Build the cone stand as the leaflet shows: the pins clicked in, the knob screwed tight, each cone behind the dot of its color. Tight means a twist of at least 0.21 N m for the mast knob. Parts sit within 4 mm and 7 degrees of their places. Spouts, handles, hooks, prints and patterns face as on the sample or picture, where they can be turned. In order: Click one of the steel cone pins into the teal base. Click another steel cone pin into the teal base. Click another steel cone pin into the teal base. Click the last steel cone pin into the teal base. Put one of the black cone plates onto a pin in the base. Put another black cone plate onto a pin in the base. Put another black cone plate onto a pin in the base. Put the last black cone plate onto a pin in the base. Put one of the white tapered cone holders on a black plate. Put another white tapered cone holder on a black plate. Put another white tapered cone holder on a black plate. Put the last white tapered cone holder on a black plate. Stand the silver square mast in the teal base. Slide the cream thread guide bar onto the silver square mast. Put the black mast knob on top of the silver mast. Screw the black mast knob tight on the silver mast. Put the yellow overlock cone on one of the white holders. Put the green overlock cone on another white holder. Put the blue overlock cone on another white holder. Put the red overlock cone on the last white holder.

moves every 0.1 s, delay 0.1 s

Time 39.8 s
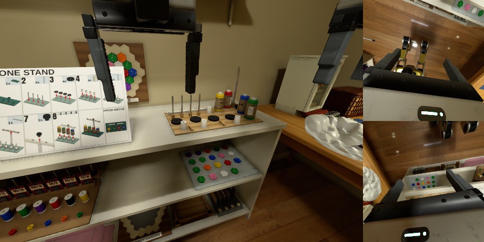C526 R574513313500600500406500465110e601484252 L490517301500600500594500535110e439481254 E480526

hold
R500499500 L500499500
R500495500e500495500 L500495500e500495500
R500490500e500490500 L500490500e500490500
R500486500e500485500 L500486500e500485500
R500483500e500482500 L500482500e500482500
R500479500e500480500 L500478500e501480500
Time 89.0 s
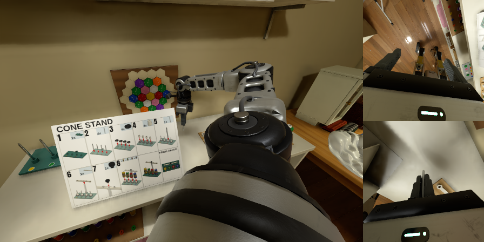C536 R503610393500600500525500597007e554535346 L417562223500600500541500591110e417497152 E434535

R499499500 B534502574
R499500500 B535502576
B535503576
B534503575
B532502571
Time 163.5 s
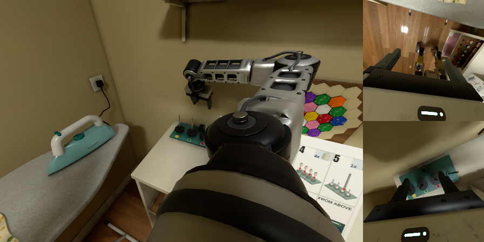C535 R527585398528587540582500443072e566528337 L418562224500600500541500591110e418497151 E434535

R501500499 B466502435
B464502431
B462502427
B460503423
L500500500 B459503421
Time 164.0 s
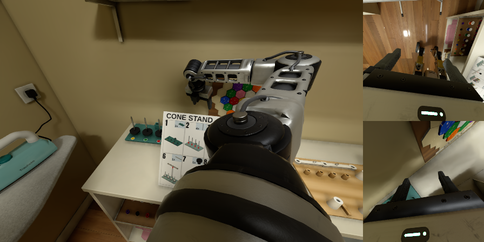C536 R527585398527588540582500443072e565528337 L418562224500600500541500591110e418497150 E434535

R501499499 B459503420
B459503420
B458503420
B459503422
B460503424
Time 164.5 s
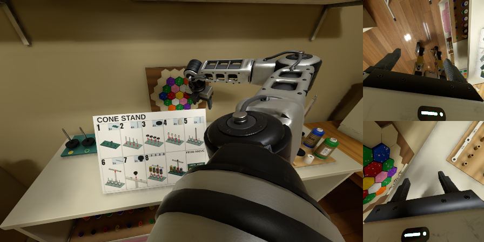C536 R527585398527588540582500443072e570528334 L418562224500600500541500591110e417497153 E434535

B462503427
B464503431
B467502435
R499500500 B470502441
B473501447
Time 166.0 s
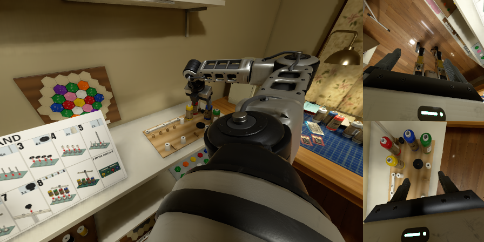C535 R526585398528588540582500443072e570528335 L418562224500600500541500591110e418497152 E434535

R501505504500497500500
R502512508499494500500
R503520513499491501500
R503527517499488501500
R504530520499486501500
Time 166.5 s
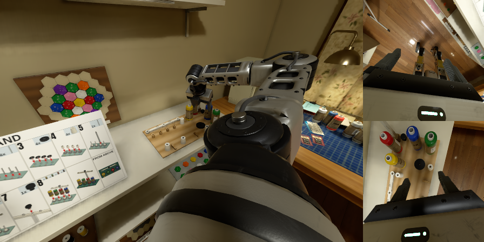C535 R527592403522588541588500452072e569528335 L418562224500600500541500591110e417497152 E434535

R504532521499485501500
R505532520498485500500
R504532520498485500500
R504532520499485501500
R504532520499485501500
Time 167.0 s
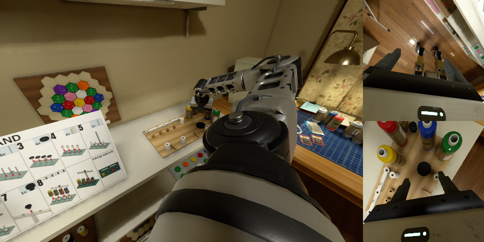C535 R530612415508590543598500482072e564530340 L418562224500600500541500591110e417497152 E434535

R504530517499487500500
R503527514499490500500
R502521509499494500500
R501515504500497500500
R500508501
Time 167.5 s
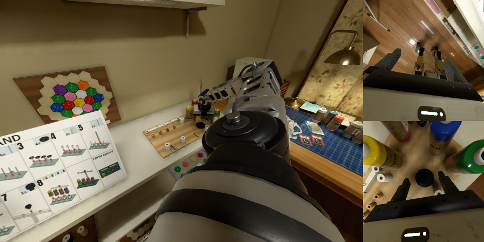C535 R531624422501591542600500497072e557534344 L418562224500600500541500591110e417497152 E434535

hold
hold
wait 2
R499505499
R499511499
R500514499
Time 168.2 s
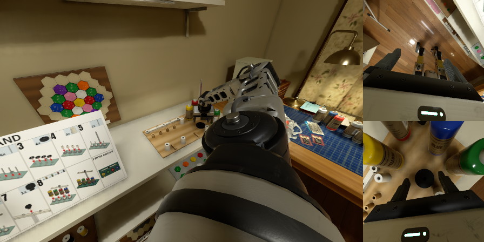C535 R531627422501591542600500498072e555536345 L418562224500600500541500591110e417497152 E434535

R500513500
R500510500
R500507500
R500504500
hold
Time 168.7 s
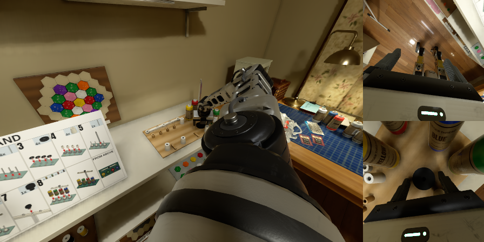C535 R531633422501591542600500498072e552538346 L418562224500600500541500591110e417497152 E434535

hold
R500500500500500500460
R500500500500500500460
R500500500500500500460
R500500500500500500490
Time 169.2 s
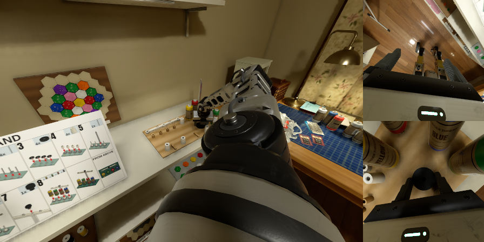C535 R531633422501591543600500498056e552538347 L418562224500600500541500591110e417497152 E434535

R500500500500500500490
R500500500500500500490
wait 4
R499490499500499500500
R498481498500497500500
R494477495500492500500
R489477491500486500500e520493490
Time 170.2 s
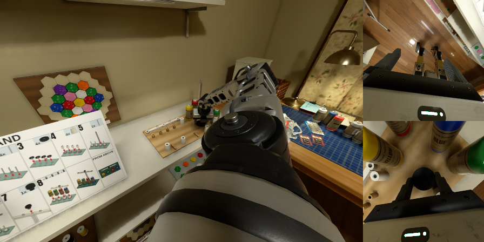C535 R530626420498590543600500504056e557535344 L418562224500600500541500591110e417497152 E434535

R487480489500483500500
R487484488500483500500
R487485488500482500500
R486485488500482500500
R486485488499482500500
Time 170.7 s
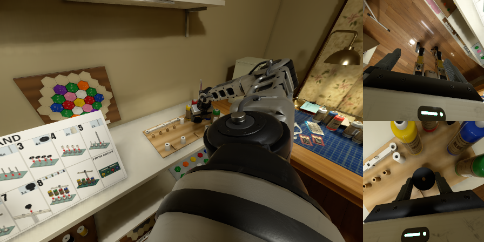C535 R522617414485590540593499537056e565532339 L418562224500600500541500591110e417497152 E434535

R487485488499482500500
R487485487500482501500
R486484487500482501500
R487484487500483500500
R487485487500482500500
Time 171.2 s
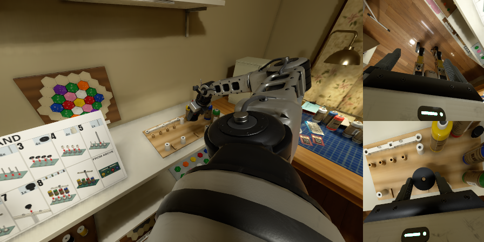C535 R515608407472590532575500566056e570530335 L418562224500600500541500591110e417497152 E434535

R487485487500482500500
R487485487500482500500e504504497
R487485487500482500500e503505498
R487484487500482500500e502502498
R487485487500482500500e501501499
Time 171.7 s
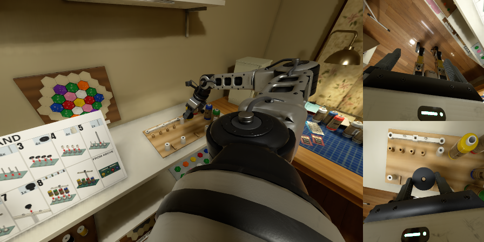C535 R508599399462590521548500588056e572531333 L418562224500600500541500591110e417497152 E434535

R488485486499483500500e500502500
R488486488499484500500e499501501
R490489489500486500500e498502502
R493491492500490500500e499501501
R496494495500493500500e499501501
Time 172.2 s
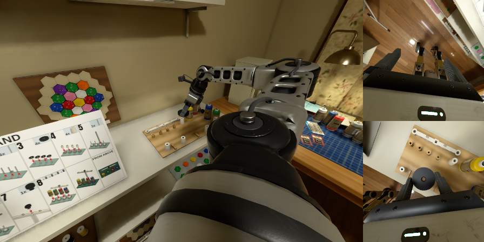C535 R502592393459591509522500598056e571531334 L418562224500600500541500591110e418497152 E434535

Re499500501
R499499500
R500500500500500500500
hold
B501500501
B503500506
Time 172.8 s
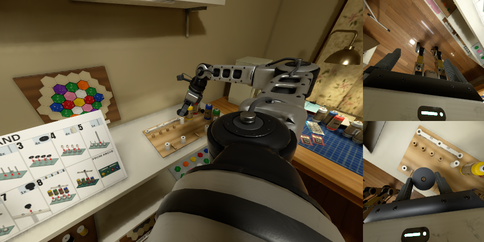C535 R501591392458590508519500598056e571532334 L418562224500600500541500591110e417497152 E434535

B508500515
B515500526
R498500500 B521501537
R497500500 B526501546
L499500499 B530502554
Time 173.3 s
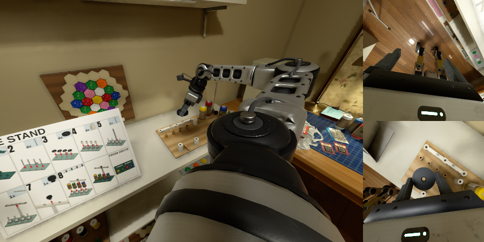C535 R501591392458590508519500598056e571532334 L418562224500600500541500591110e417497152 E434535

R499500500 B534502562
B537502568
B539502572
R499500500 L500500499 B541503575
B542503577
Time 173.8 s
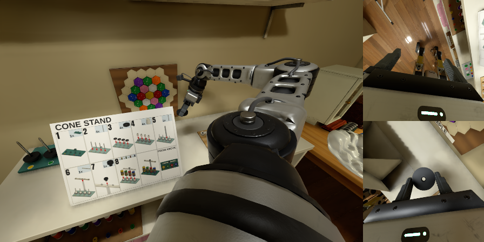C536 R501591392458590508519500598056e571532334 L418561223500600500541500591110e417497152 E434535

B542503577
B541503575
B540503571
B537503567
B533502561
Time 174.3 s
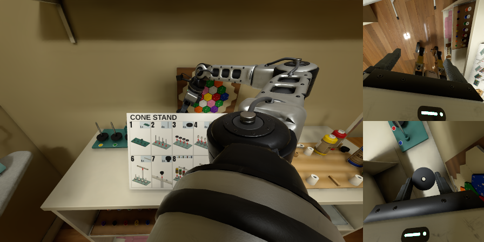C536 R501591392458591508519500598056e571532334 L418561223500600500541500591110e418497151 E434535

L501500500 B529501554
R502499500 B525501545
B520501536
L500500500 B514500526
R502500500 B508500515
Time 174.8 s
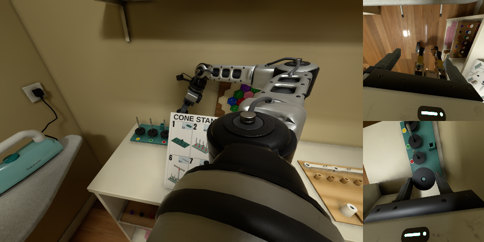C535 R501591392458591508519500598056e571532334 L418562224500600500541500591110e418497152 E434535

R503500500
hold
L501500500
hold
hold
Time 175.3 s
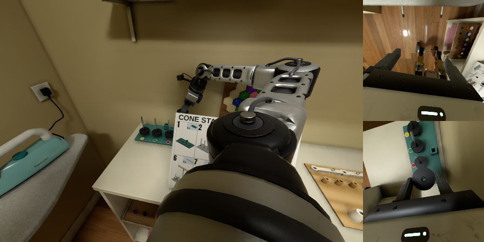C535 R501591392458590508519500598056e571532334 L418562224500600500541500591110e418497152 E434535

hold
R502506495
R503513490
R503515490
R502514493
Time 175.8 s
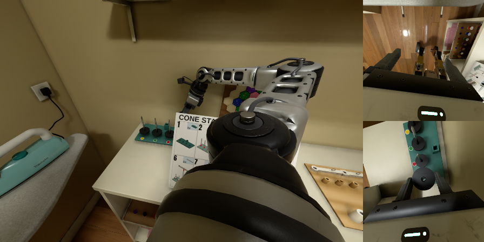C535 R502595389458590508519500598056e573531332 L418562224500600500541500591110e418497152 E434535

R501513497
R500511499
R500510500
R500510500
R500511500
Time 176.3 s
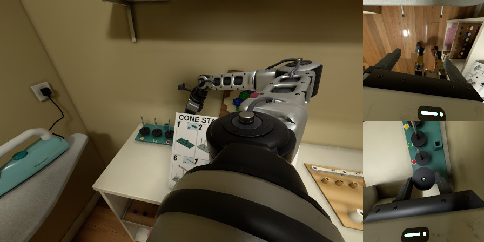C535 R503602388458590508519500598056e572531333 L418562224500600500541500591110e418497152 E434535

R500512500
R500519500
R500527500
R500532500
R500533501
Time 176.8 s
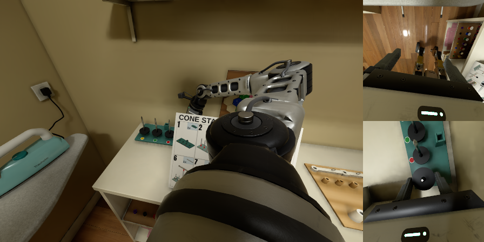C535 R502614389458590508519500598056e569533336 L418562224500600500541500591110e418497152 E434535

R500529500e491507508
R500523500e493507506
R500516500
R500511500
hold
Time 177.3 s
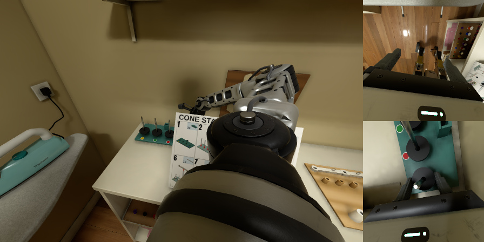C535 R502626389458590508519500598056e565535339 L418561224500600500541500591110e418497152 E434535

hold
hold
hold
R500500500500500500510
R500500500500500500509
hold
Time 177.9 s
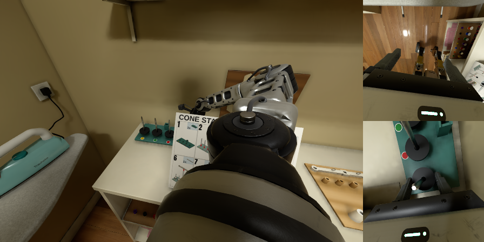C535 R502626389458590508519500598067e565535339 L418561224500600500541500591110e418497152 E434535

hold
R500499500
R500493500
R500484500
R501473500
R501464500500500500478
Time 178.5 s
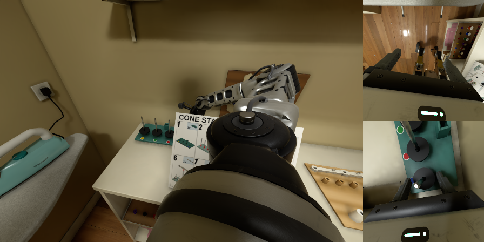C535 R502621389458590508519500598065e568534337 L418561224500600500541500591110e418497152 E434535

R501458502
R502456503e511496490
R503461505500499500500e508501493
R504468508500498500500
R504478508
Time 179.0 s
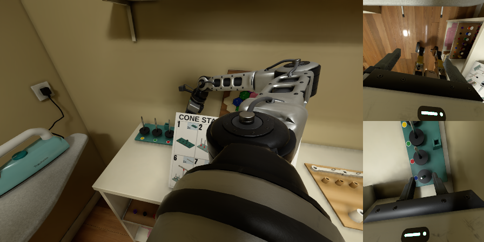C535 R504599391458590508518499598043e573532333 L418561224500600500541500591110e418497152 E434535

R503487506499499500500
R502494504
hold
hold
hold
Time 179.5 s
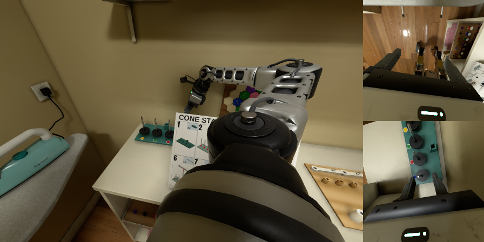C535 R505594393458590507517500599043e572532333 L418562224500600500541500591110e418497152 E434535

B498500497
B495500490
B489500480
R502500500 B484500469
B478501459
R502500500 L501500501 B474502450
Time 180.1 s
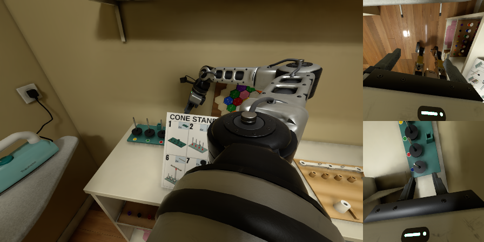C535 R505594393458591507517500599043e576532331 L418562224500600500541500591110e418497153 E434535

B470502442
B467502435
R501500500 B464502430
B462502427
B460503424
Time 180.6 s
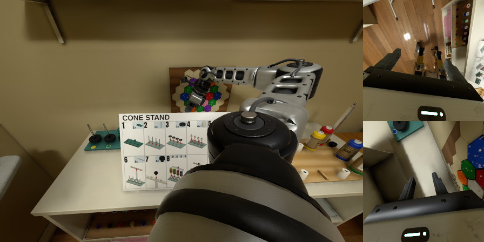C536 R506594393458590507517500599043e578532330 L418562224500600500541500591110e418497154 E434535

B460503423
B461503424
B462503426
B463502430
B466502435
